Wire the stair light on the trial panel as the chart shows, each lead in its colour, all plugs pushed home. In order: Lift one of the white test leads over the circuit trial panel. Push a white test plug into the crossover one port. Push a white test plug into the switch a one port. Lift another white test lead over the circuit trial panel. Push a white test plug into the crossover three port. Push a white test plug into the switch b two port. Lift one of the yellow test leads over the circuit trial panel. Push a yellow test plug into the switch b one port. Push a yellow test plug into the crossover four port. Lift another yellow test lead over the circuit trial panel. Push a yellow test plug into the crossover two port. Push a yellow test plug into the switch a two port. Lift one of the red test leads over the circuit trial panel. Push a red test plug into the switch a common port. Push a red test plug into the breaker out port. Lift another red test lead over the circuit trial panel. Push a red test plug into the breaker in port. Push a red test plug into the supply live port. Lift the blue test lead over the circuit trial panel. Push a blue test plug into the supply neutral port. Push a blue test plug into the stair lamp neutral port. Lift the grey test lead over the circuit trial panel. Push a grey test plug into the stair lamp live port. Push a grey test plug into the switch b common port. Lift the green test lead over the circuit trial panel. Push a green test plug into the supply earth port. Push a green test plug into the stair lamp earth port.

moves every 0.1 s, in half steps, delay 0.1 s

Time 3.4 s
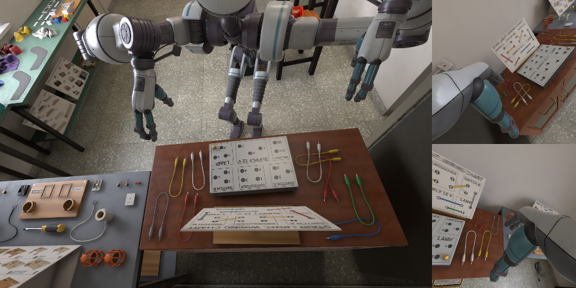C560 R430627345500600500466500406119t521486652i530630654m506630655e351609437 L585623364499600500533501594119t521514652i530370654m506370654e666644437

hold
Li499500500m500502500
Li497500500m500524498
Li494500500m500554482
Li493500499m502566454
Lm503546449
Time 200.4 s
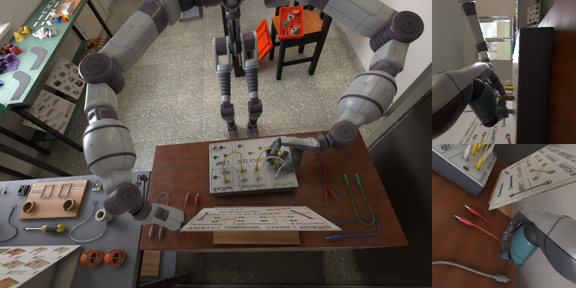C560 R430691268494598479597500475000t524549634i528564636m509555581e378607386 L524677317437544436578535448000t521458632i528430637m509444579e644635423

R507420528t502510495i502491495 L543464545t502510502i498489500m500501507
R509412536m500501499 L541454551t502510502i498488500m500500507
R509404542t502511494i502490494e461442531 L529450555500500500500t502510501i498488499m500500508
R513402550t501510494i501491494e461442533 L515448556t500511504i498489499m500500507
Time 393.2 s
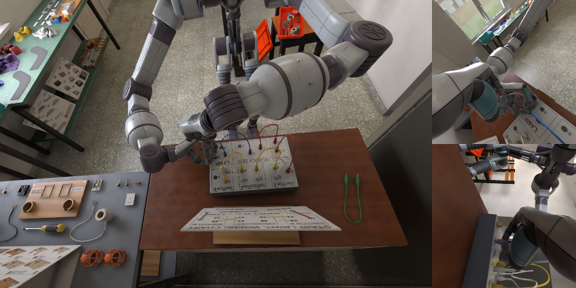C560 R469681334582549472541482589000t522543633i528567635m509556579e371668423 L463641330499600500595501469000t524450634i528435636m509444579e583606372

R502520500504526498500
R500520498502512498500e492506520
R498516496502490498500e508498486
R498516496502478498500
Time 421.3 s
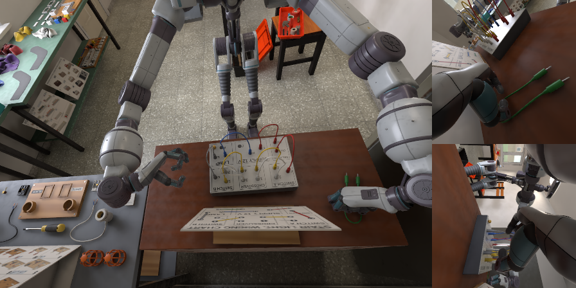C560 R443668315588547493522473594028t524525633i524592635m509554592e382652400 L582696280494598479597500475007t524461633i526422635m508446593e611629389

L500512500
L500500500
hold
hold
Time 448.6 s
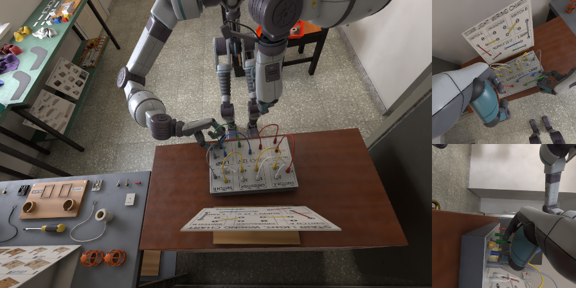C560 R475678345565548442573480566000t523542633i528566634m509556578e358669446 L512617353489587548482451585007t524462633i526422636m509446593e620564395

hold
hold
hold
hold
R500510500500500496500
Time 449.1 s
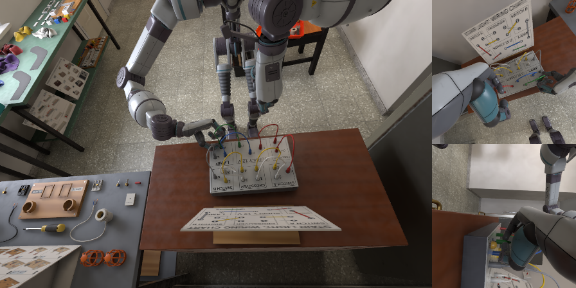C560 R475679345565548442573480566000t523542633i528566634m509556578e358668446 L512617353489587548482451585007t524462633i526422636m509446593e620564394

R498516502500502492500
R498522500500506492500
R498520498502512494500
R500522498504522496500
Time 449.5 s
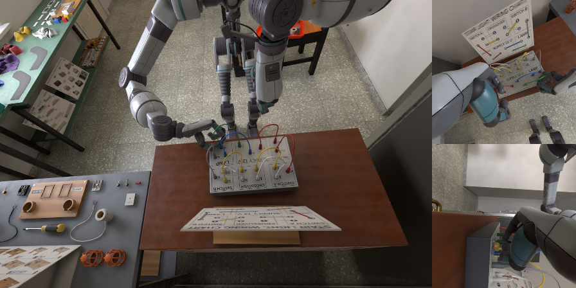C560 R475680345566545440574477564000t521542632i528567634m509556578e358671448 L512617353489587548482451585007t524462633i526422636m509446593e620564394

R500522498502526496500
R498522498502510498500
R498522496502490498500e510510494
R498522494500478498500e518512478
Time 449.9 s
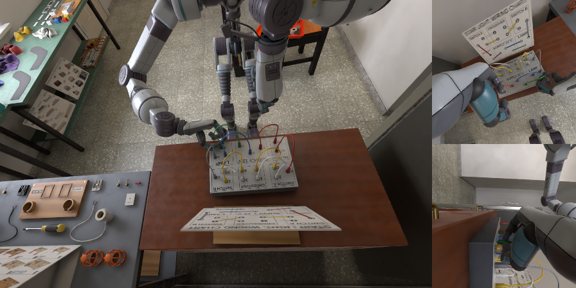C560 R475682345560546435579475555000t519543632i528567634m509556578e357671453 L512617354489587548482451585007t524462633i526422636m509446593e620564394

R498522494500478498500
R498516496500484498500
hold
hold
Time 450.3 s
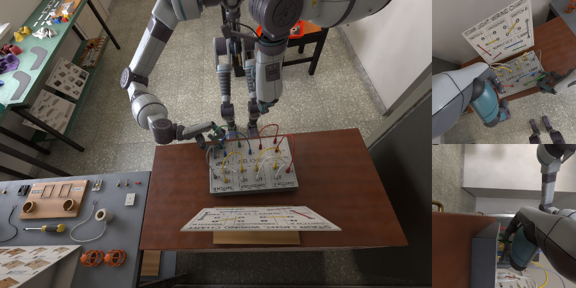C560 R475683345568545443572474565000t519543632i528567634m509556578e360672449 L512617353489587548482451585007t524462633i526422636m509446593e620564394

hold
R498506498t505511495i502489494
R500500500500500500500t502504498i501496498
R500498500t500499500i501500500
R496496504i500501500
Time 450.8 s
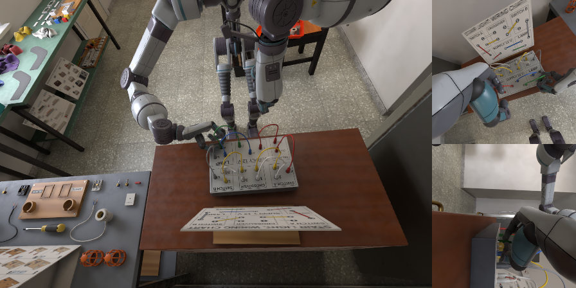C560 R475682345568546443572474565000t519543632i528567635m509556578e360672448 L512617353489587548482451585007t524462633i526422636m509446593e620564394

R480488518t500499500
R461476533i499501499
R443458549t500497500i500502499e447454551
R431446558t502494500i499509500m500499506e437440561
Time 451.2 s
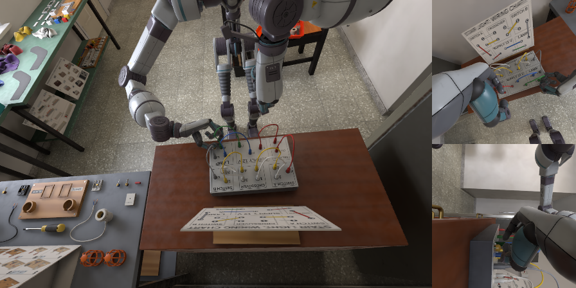C560 R471680348568545443572474565001t519541632i528569635m509556578e356670452 L512617353489587548482450585007t524462633i526422636m509446593e620564395

R425444562t503490503i498512501m500499507e432430571
R423450566t504489503i498513501m500500507
R425454564t503490502i498512501m500500507
R427458562t501489504i498511500m500499506e446412575
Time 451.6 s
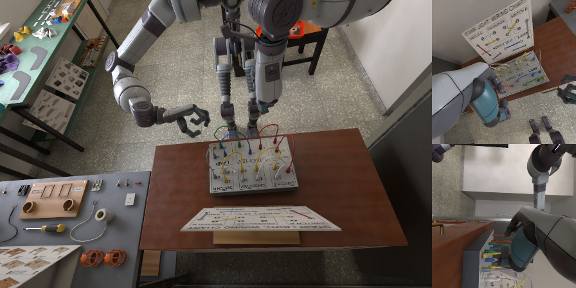C560 R456669361568546442572474564016t522532634i526581635m509555585e342656466 L512617353489587548482450585007t524462633i526422636m509446593e620564395

R439466551t499489509i498511505m500499505e461428563
R455472537t496490512i497510509e477456549
R476486521t499495507i498506508m500500502e491484530
Rt500500501
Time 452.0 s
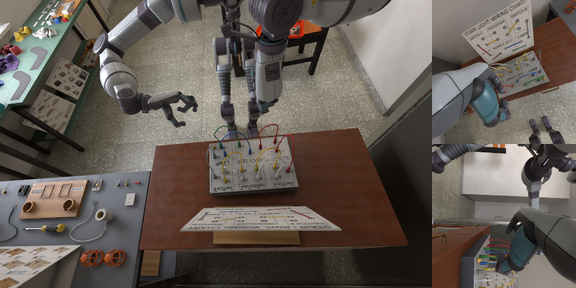C560 R443661372568545443572474565037t522518643i523596641m509554592e334641480 L512617353489587548482451585007t524462633i526422636m509446593e620564395

Rt502502497
hold
hold
hold
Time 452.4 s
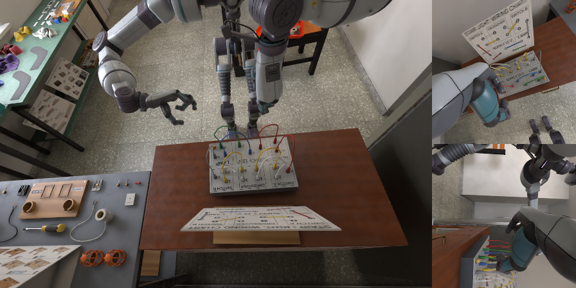C560 R442660372568545443571474565038t523518643i522598645m509554593e334641481 L512617353489587548482450585007t524462633i526422636m509446593e620564395

hold
R498502500
hold
hold
hold
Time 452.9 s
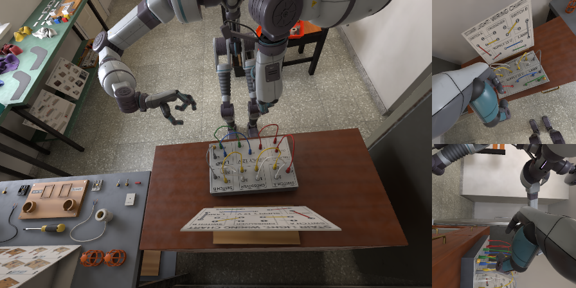C560 R442661372568545443571474565038t523518643i522598645m509554593e334641481 L512617353489587548482451585007t524462633i526422636m509446593e620564395

hold
hold
hold
hold
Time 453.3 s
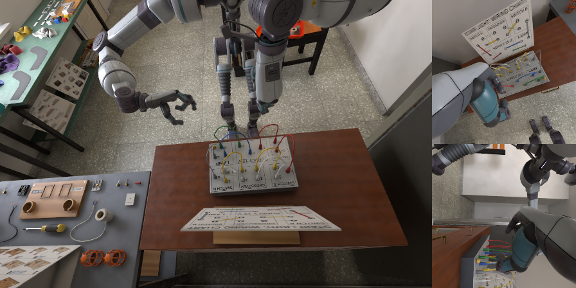C560 R442661372568545443571474565038t523518643i522598645m509554593e334641481 L512617353489587548482451585007t524462633i526422636m509446593e620564395

hold
hold
hold
hold
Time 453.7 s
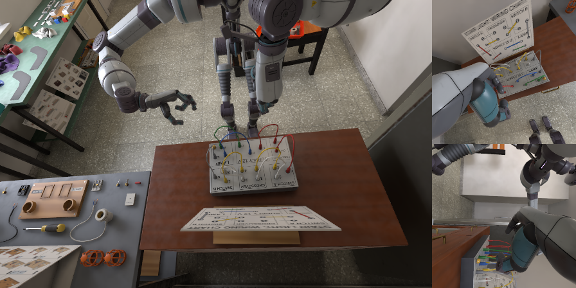C560 R442661372568545443571474565038t523518643i522598645m509554593e334641481 L512617353489587548482451585007t524462633i526422636m509446593e620564395

done
